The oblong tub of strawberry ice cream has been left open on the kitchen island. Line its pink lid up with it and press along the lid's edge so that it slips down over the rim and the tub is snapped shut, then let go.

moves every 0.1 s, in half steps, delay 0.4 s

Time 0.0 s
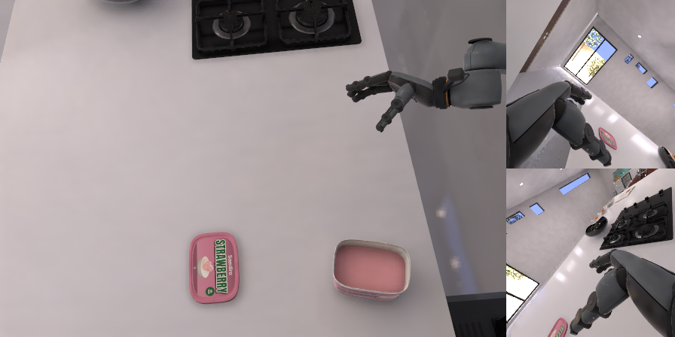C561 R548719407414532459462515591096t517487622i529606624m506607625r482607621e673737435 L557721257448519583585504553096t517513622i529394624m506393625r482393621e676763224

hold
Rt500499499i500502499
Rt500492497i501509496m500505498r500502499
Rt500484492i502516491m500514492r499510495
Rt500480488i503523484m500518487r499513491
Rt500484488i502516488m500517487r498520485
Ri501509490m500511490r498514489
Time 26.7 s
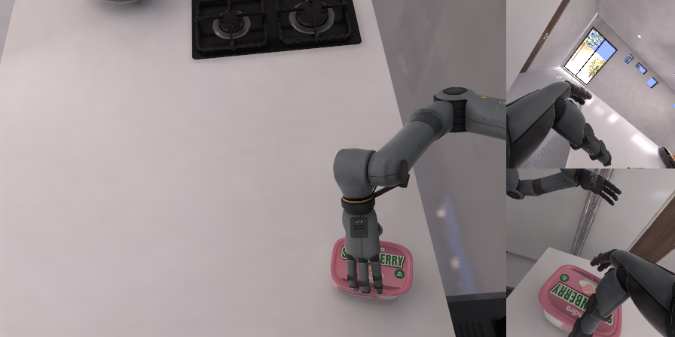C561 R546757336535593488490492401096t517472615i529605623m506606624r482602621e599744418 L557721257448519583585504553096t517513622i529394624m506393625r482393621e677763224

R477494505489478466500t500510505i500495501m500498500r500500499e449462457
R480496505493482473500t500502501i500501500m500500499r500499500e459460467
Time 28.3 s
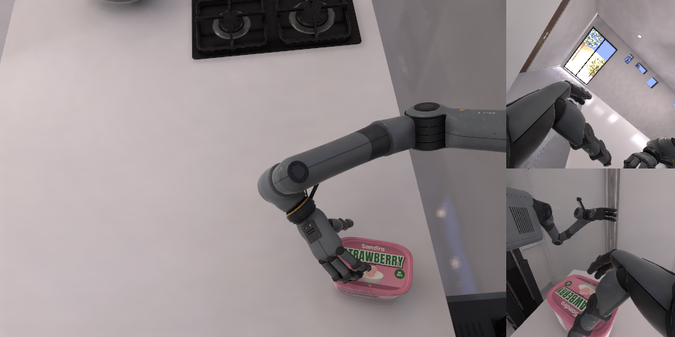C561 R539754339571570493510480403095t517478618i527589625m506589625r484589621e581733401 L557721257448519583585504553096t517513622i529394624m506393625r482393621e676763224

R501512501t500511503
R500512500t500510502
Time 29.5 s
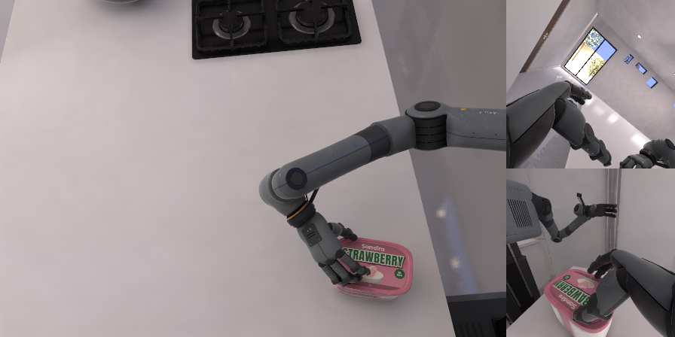C561 R539759339569572493511479403070t519502624i527587625m506588625r484590620e581732401 L558721257448519583585504553096t517513622i529394624m506393625r482393621e677763224

R500502500504502499500t500500499m500501500
hold
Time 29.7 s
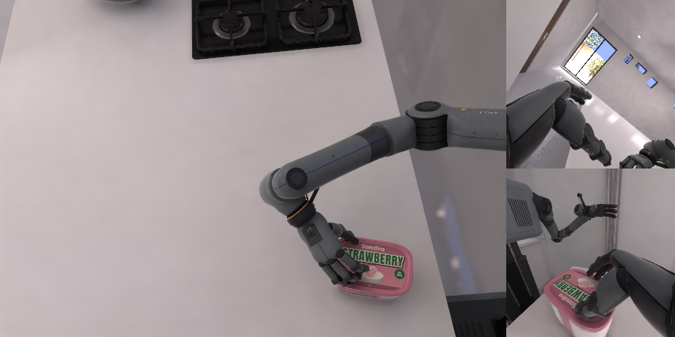C561 R539759339569572492512478403038t518524624i526575624m506582624r484590620e581733401 L558721257448519583585504553096t517513622i529394624m506393625r482393621e677763224

Rt500499500
Rt499477503i501511501m500504501r500496501
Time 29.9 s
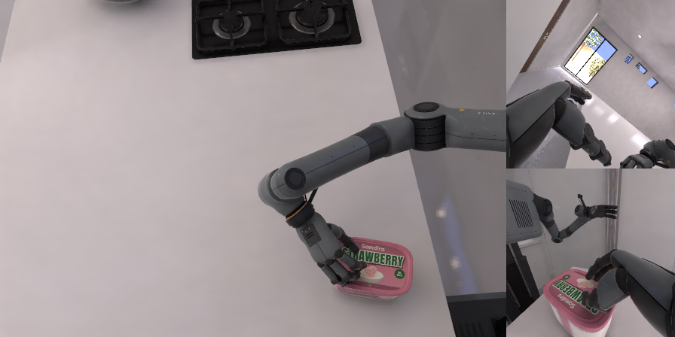C561 R539759339570571492512478403028t518532622i526573624m506581624r484589621e581733401 L557721257448519583585504553096t517513622i529394624m506393625r482393621e677763224

R503496500504500499500t499481503i501507501m500500501r501490500
R503486500t499480501i501510500m500504500r501494500
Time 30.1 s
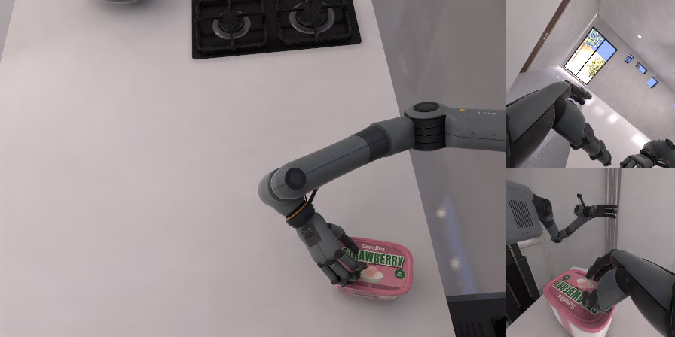C561 R539759339570571492511479403029t518532621i526574624m506581624r484589621e581733401 L558721257448519583585504553096t517513622i529394624m506393625r482393621e677763224

R520482497t499488500i501508500m500506500r500499500
R545482492r499506500
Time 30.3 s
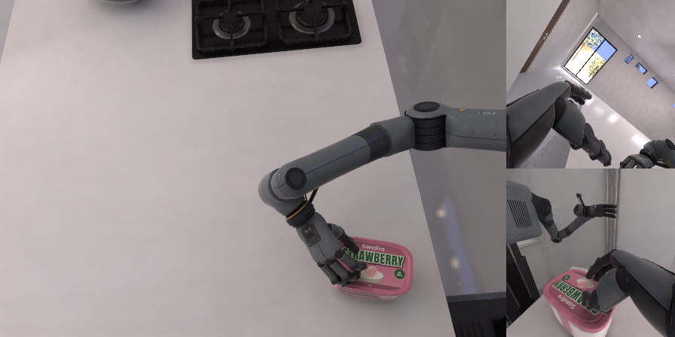C561 R539759339570571492511479403045t518520624i527580625m506583625r484589621e581733402 L557721257448519583585504553096t517513622i529394624m506393625r482393621e677763224

R571490489r499506500
R584498488
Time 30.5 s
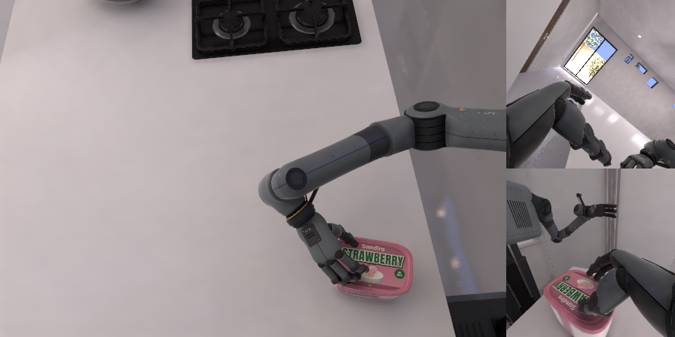C561 R539758339570571493511480403054t517512624i527583625m506583625r484582621e581732402 L557721257448519583585504553096t517513622i529394624m506393625r482393621e677763224

R572506488e538514541
R545510492
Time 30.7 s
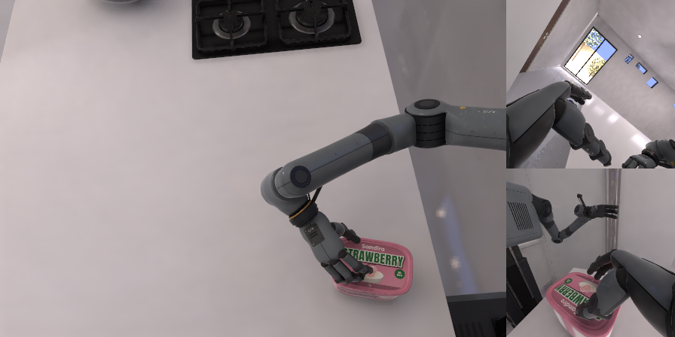C561 R544756338570571494511480403066t516506624i527588625m506588625r484585621e583733406 L557721257448519583585504553096t517513622i529394624m506393625r482393621e677763224

R521510496
hold
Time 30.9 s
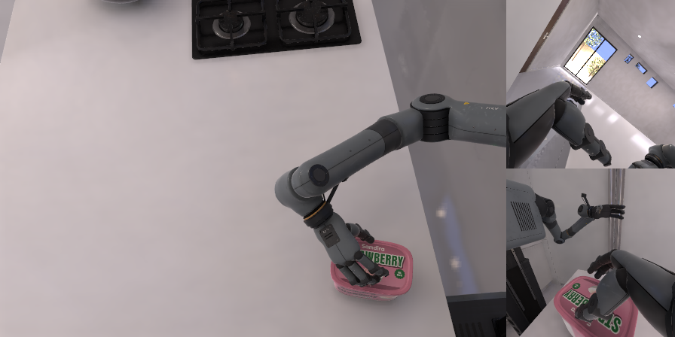C561 R555756336570571494511481403069t516504624i527589625m506589625r484589621e588736411 L557721257448519583585504553096t517513622i529394624m506393625r482393621e677763224

hold
hold
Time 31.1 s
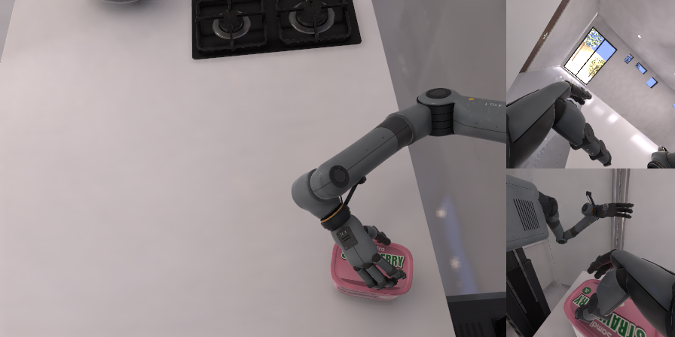C561 R558757335570571493511481402069t516504624i527589625m506589625r484589621e591737414 L557721257448519583585504553096t517513622i529394624m506393625r482393621e677763224

hold
R500504500
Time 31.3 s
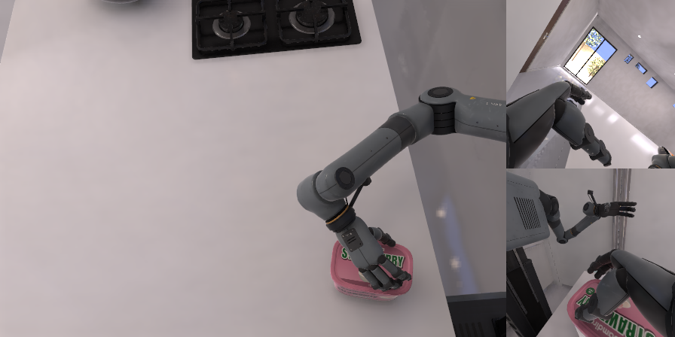C561 R559758335570571493511480403069t516504624i527589625m506589625r484589621e592737414 L557721257448519583585504553096t517513622i529394624m506393625r482393621e677763224

R499508501
R499512501
R500512500
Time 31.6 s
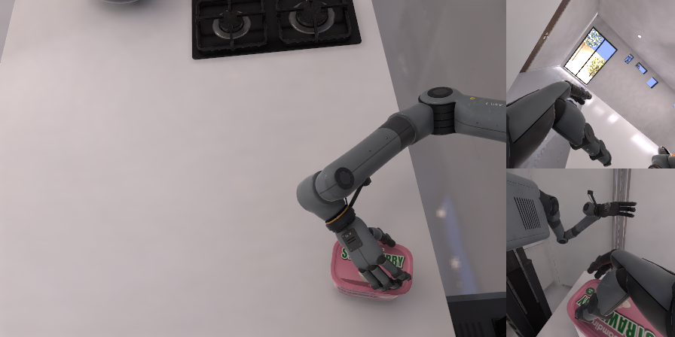C561 R559757335570571493511480403069t516504624i527589625m506589625r484589621e591737414 L557721257448519583585504553096t517513622i529394624m506393625r482393621e677763224

R501512499
R500516500501500499500
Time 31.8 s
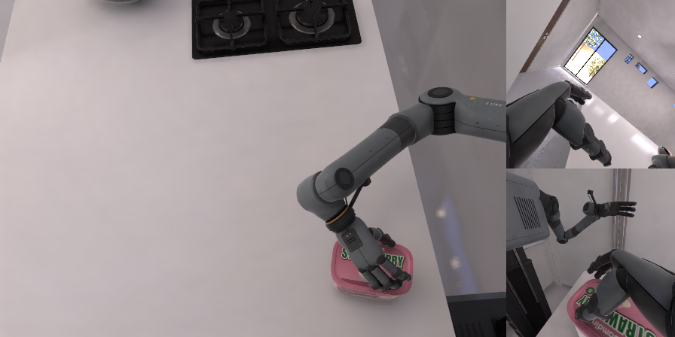C561 R559758335570571493511480403069t516504624i527589625m506589625r484589621e592737414 L557721257448519583585504553096t517513622i529394624m506393625r482393621e677763224

R500520500
R500526500r500501501
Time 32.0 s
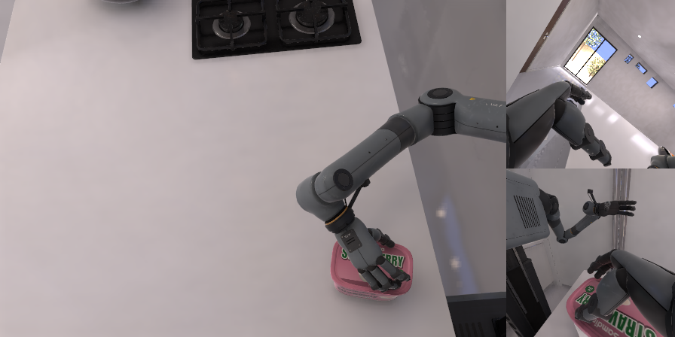C561 R559759335570571493511480403069t516504624i527589625m506589625r484589621e592738414 L557721257448519583585504553096t517513622i529394624m506393625r482393621e677763224

R499500499501500499500
R500500500t499500499
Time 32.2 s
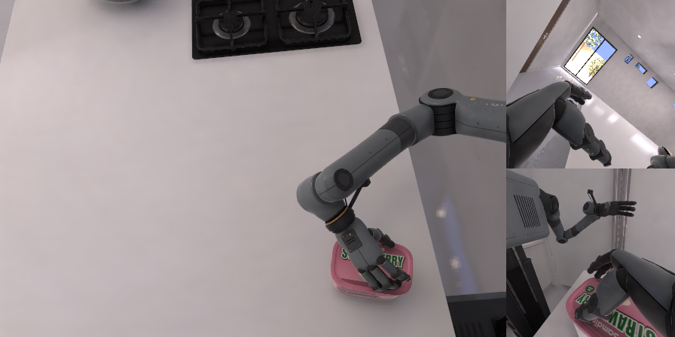C561 R559759335570571492511479403069t517504624i527589625m506589625r484589621e592738414 L558721257448519583585504553096t517513622i529394624m506393625r482393621e677763224

Rt499500499
R500502500
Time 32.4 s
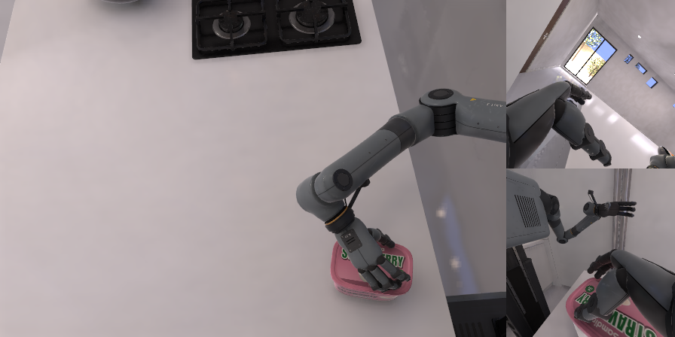C561 R559759335570571492512478403069t518504624i527589625m506589625r484588620e591738413 L558721257448519583585504553096t517513622i529394624m506393625r482393621e677763224

hold
hold
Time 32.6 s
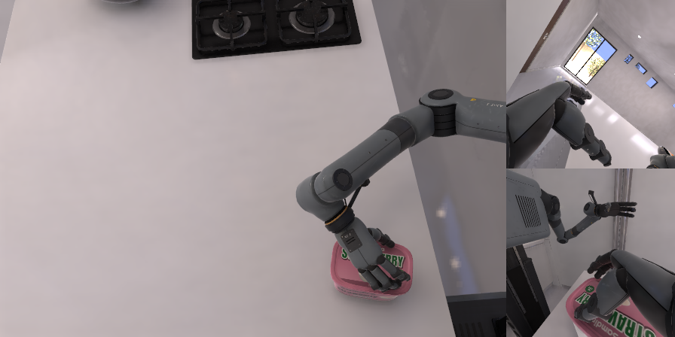C561 R559759335570571493512479403069t517504624i527589625m506589625r484590621e592738414 L557721257448519583585503553096t517513622i529394624m506393625r482393621e677763224

R501490501504500499500
R501478501t500497501i500502500m500502500r500502499
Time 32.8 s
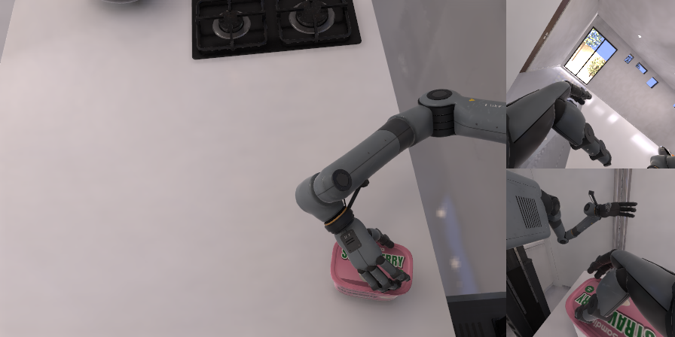C561 R559759335570571493511479403068t517504623i527589625m506589625r484590621e592738414 L557721257448519583585504553096t517513622i529394624m506393625r482393621e677763224

R496462504t500492501i501508500m500508500r499508499
R490450510t500498501i500502500m500502500r500502500
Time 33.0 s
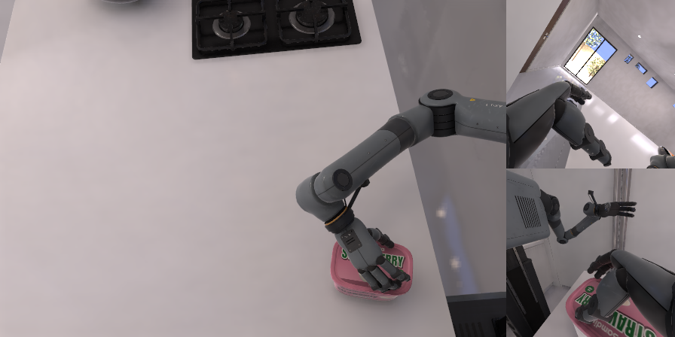C561 R559759335570571493511479403068t516504623i527589625m506589625r484590621e592738414 L557721257448519583585504553096t517513622i529394624m506393625r482393621e677763224

R483442520t501495500i500505500m500505500r500505500
R474442528t501492499i501508500m500509500r499508500
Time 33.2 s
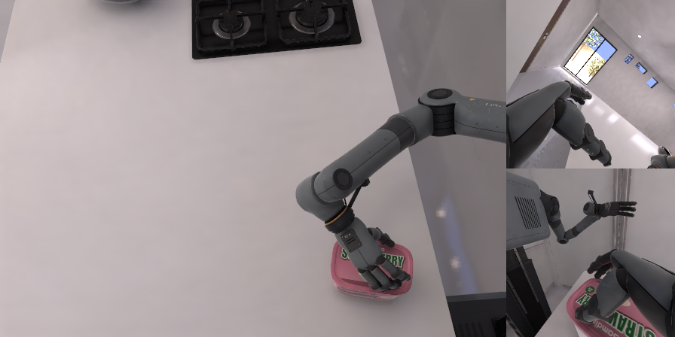C561 R559757335570571494511480403070t516504623i527590625m506590625r484590621e591737414 L557721257448519583585504553096t517513622i529394624m506393625r482393621e677763224

R469444534t500486497i501514497m500515499r499511499
R467448535t500484494i502515494m500517495r498516496
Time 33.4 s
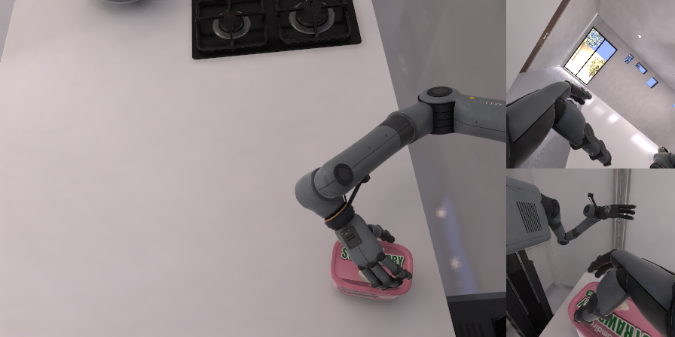C561 R558752336570571494511480403079t516499624i528594625m506594625r483595621e590735414 L557721257448519583585504553096t517513622i529394624m506393625r482393621e677763224

R470452532t500483492i502516491m500515492r499514495
R473458529t500483491i502517489m500516490r498519489
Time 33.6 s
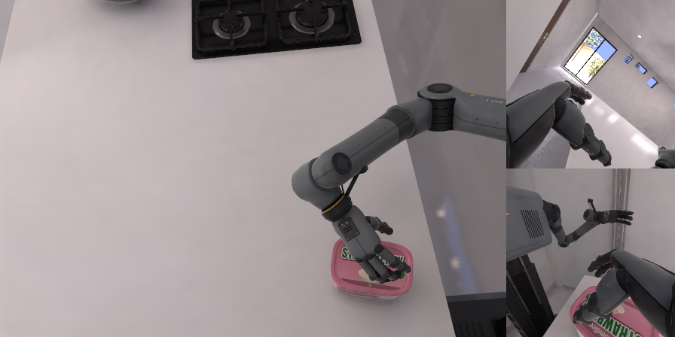C561 R555745339570571494511480403086t517495624i528598625m506598625r483598621e589732415 L557721257448519583585504553096t517513622i529394624m506393625r482393621e677763224

R480468522t500483489i502517487m500518487r498517487
R487478515t500488490m500512490
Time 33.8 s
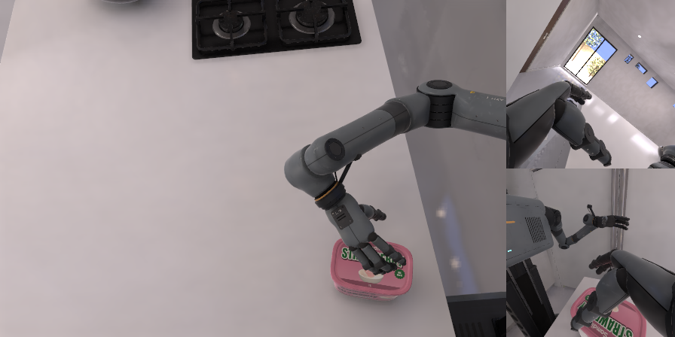C561 R551738344570571493511480403096t517483620i529610621m506611622r482610619e587729414 L557721257448519583585504553096t517513622i529394624m506393625r482393621e677763224

Rm500507494r499507494
R499498501t500497496
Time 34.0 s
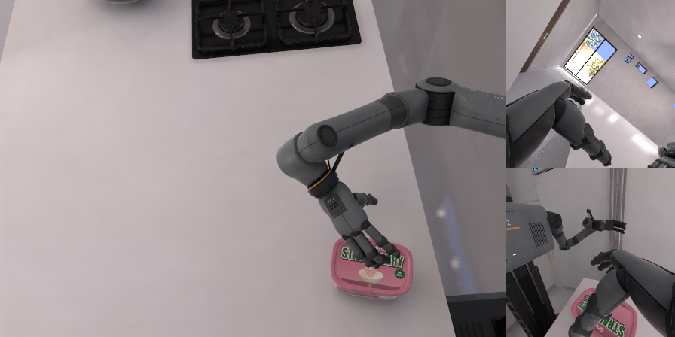C561 R549735347570571494511480403096t517476617i530618616m506618617r481617615e586727414 L557721257448519583585504553096t517513622i529394624m506393625r482393621e677763224

R500500500i500501499
hold
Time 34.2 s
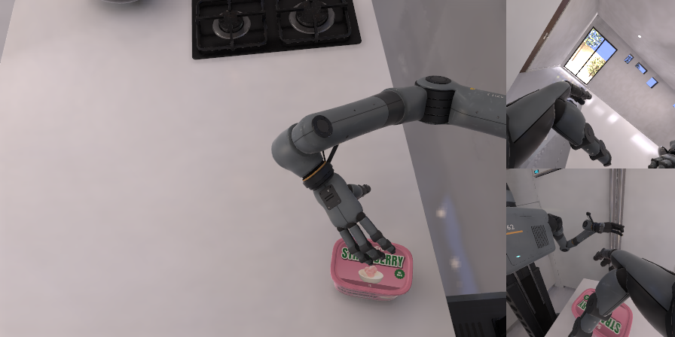C561 R547732349570571494511480403096t517465608i532628607m506630608r480628605e585725414 L557721257448519583585504553096t517513622i529394624m506393625r482393621e677763224

hold
hold
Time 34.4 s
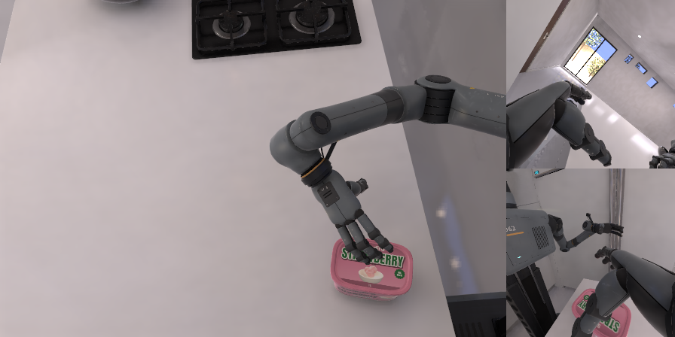C561 R547732349570571494511480403096t517464607i532629607m506631608r480630604e585725414 L557721257448519583585504553096t517513622i529394624m506393625r482393621e677763224

hold
hold
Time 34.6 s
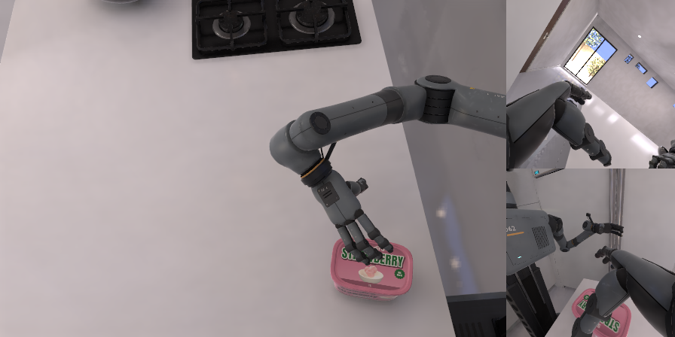C561 R547732349570571494511480403096t517464607i532630606m506631608r480631604e585725413 L557721257448519583585504553096t517513622i529394624m506393625r482393621e677763224

hold
hold
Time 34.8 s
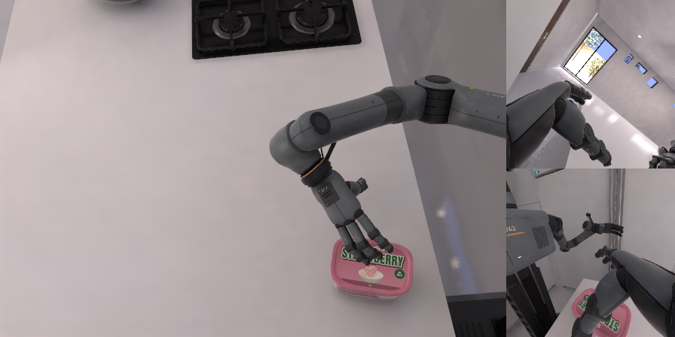C561 R547732349570571494511480403096t517464607i532630606m506631608r480631604e585725413 L557721257448519583585504553096t517513622i529394624m506393625r482393621e677763224

hold
hold
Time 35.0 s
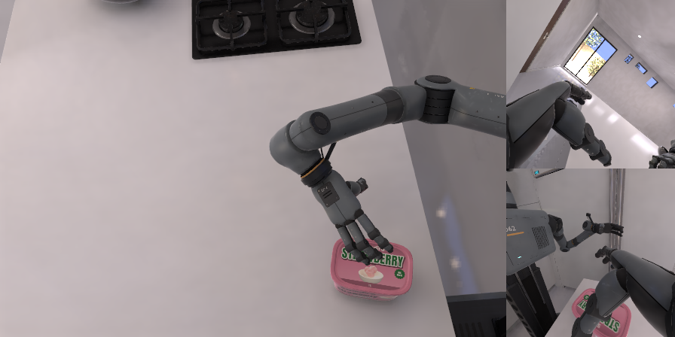C561 R547732349570571494511480403096t517464607i532630606m506631608r480631604e585725413 L557721257448519583585504553096t517513622i529394624m506393625r482393621e677763224

done
